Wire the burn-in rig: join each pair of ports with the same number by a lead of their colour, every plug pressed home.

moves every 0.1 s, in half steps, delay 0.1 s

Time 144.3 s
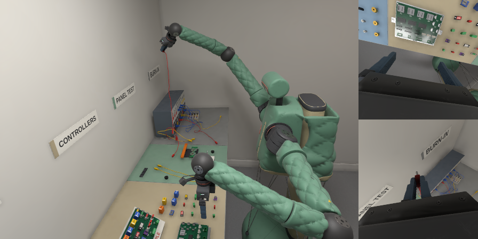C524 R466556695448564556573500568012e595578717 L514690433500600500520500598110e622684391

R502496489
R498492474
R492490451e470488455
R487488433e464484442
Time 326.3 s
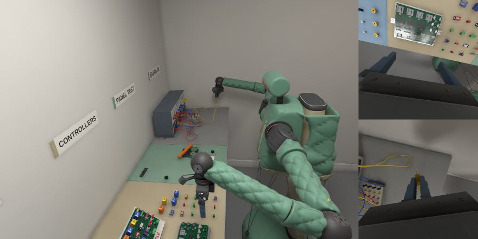C524 R582704840486591540594500533011e702681772 L514690434500600500520500598110e621684391

R443454510502462501500
R425462478502464501500
R413466458502462501500
R407472449500464500500
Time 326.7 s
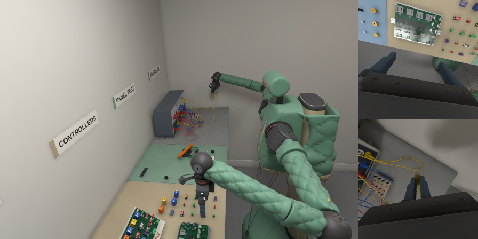C524 R568695840476591534582500558011e693677775 L514690434500600500520500598110e621685391

R404472445500462500500
R404472445500462500500
R404472445502462501500
R408480447500464500500
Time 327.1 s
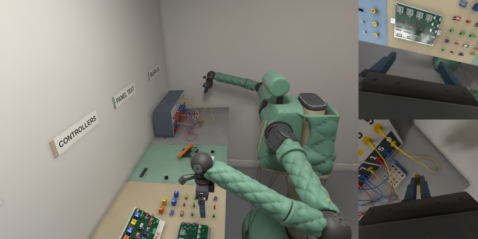C524 R548690829467591527563500578011e680673778 L514690434500600500520500598110e621685391

R406490446499462502500
R407508452499462502500
R410524458502464501500
R415538465500468500500
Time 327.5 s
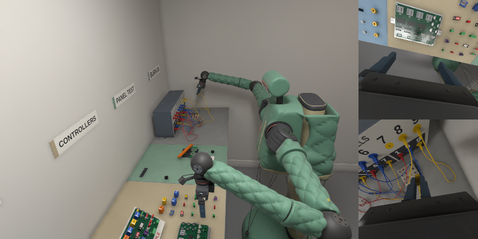C524 R527690819461591517539500592011e666669780 L514690434500600500520500598110e621685391

R424542473500474500500e437488501
R438544485499480502500e444490501
R448538491501486503500e450492500
R459538496
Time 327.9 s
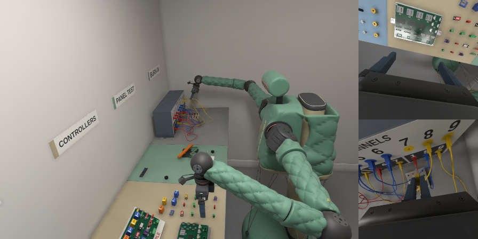C524 R511700814459591509522500598011e655668780 L514690434500600500520500598110e621685391

R467532502
R477524502500500500500
R487514501
R496504502
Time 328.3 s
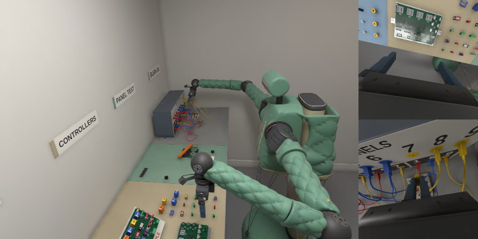C524 R505707815458591509520500598011e650668780 L514690434500600500520500598110e621685391

hold
hold
hold
R493496500
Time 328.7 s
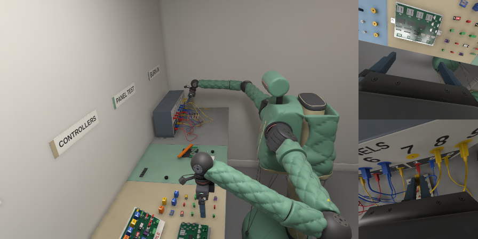C524 R504707815458590509520500598011e650668780 L514690434500600500520500598110e621685391

R482496502
R473498504
R472498505
R479496503
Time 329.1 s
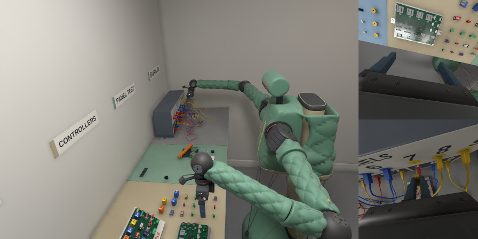C524 R499708816458591508520500598011e644667779 L514690434500600500520500598110e621685391

R487496501
R494496501
R494496501
R492496502
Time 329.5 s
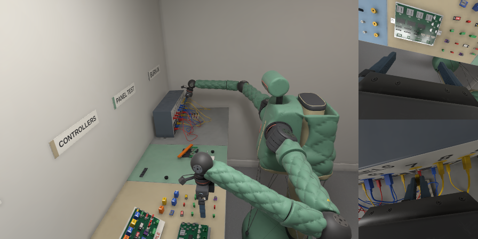C524 R497707816458590509520500598011e642667779 L514690434500600500520500598110e621685391

R492498502
R494496501
hold
R500496500
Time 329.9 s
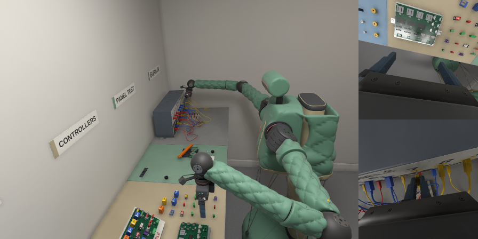C524 R495707817459591508520500598011e640667779 L514690434500600500520500598110e621685391

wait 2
R492498502
R483498503501500503500
R479500503501500506500
R478502504502500508500
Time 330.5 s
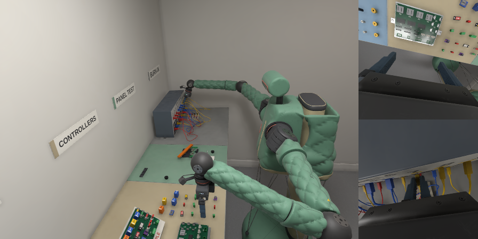C524 R493708817458590508520500598011e638667779 L514690434500600500520500598110e621685391

R481502504
hold
R496500502503500502500
R504498501503500499500
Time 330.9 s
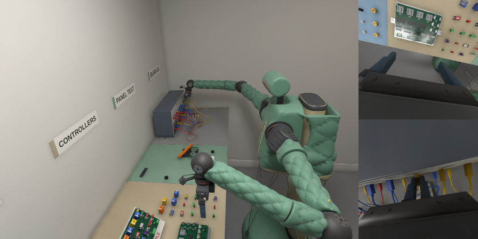C524 R493708817458590509520500598011e637667779 L514690434500600500520500598110e621685391

R506496499501500498500
hold
hold
hold
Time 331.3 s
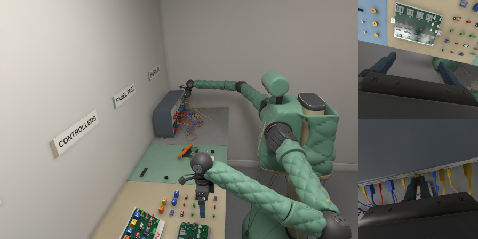C524 R493708817459591509520499598011e638667779 L514690434500600500520500598110e621685391

R502498497499500502513
hold
hold
R503496499
